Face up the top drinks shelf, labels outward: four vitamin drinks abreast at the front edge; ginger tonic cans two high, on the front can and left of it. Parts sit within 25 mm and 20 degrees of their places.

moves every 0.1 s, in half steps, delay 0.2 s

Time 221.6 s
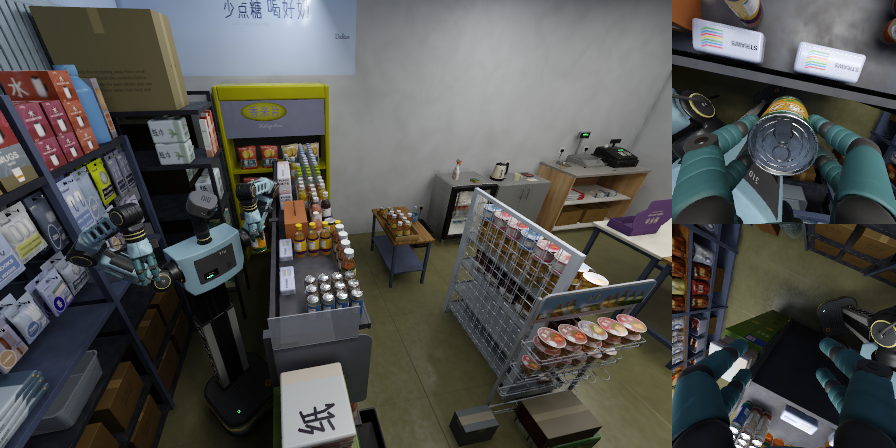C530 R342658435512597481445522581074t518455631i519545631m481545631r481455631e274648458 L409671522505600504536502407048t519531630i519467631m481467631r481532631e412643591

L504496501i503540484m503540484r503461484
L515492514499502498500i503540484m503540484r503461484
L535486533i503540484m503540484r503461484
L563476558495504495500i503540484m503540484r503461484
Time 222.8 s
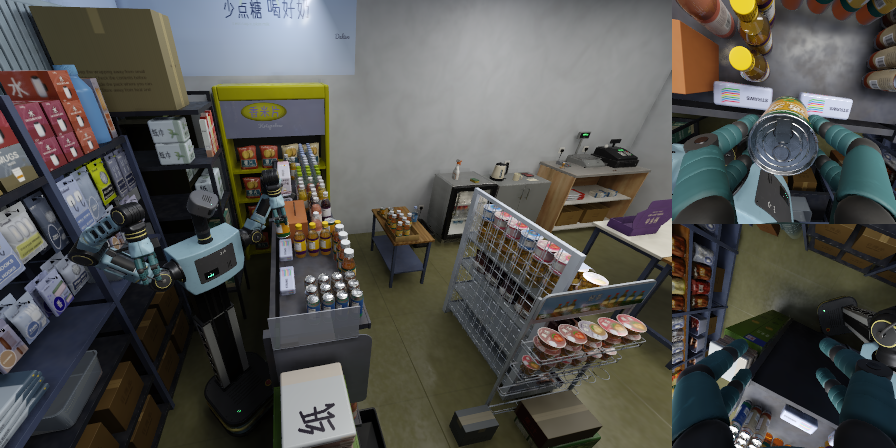C530 R343658435512598482445522581074t518455631i519545631m481545631r481455631e274648457 L439662543513599497529493405048t519531630i519467631m481467631r481532631e411649606

L609490603504504493500i503540484m503540484r503461484e493506513
L609496605i503540484m503540484r503461484e502506509
L609500607505502495500i503540484m503540484r503461484e510506502
L607502607507502497500i503540484m503540484r503461484e520506494
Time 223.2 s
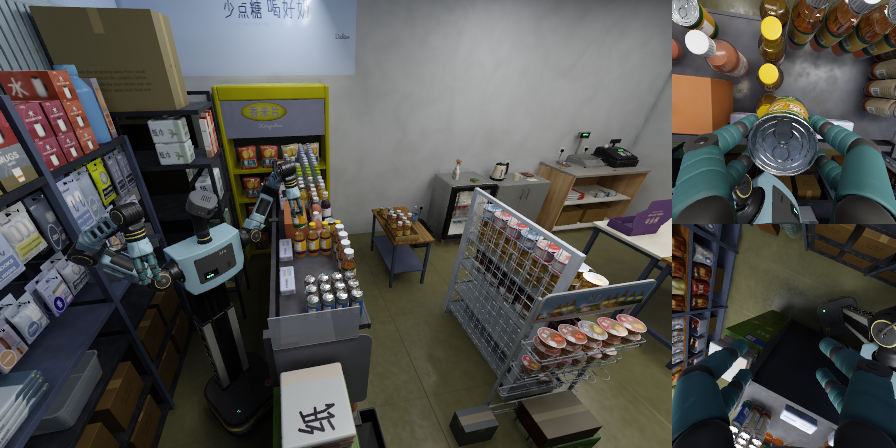C530 R342658435512597482445522581074t518455631i519545631m481545631r481455631e274648457 L455659557515599496527492404048t519531630i519467631m481467631r481532631e410650608

L605502606507502497500i503540484m503540484r503461484e528506486
L603502604507502497500i503540484m503540484r503461484
L596508598507502497500i503540484m503540484r503461484
L581522583506502499500i503540484m503540484r503461484
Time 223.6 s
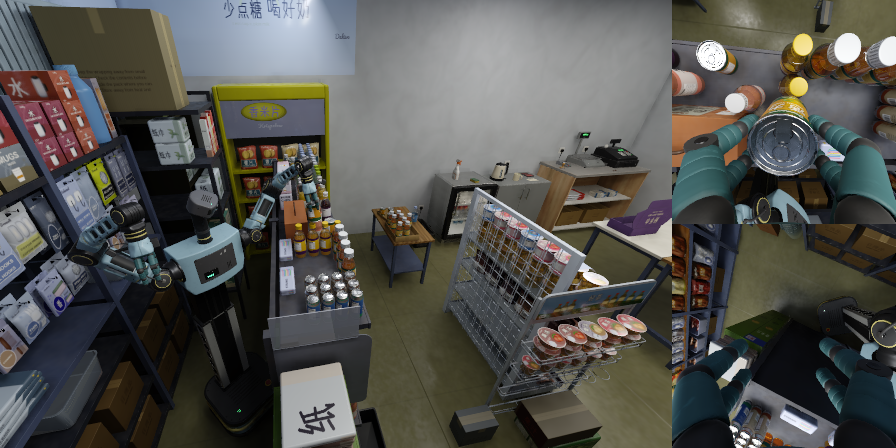C530 R343658435512597481445522581074t518455631i519545631m481545631r481455631e274648457 L473660574516599498525494403048t519531630i519467631m481467631r481532631e413651608

L561538563508502500500i503540484m503540484r503461484
L538556540508502502500i503540484m503540484r503461484
L521570525507502504500i503540484m503540484r503461484
L511578515505502505500i503540484m503540484r503461484e499522531
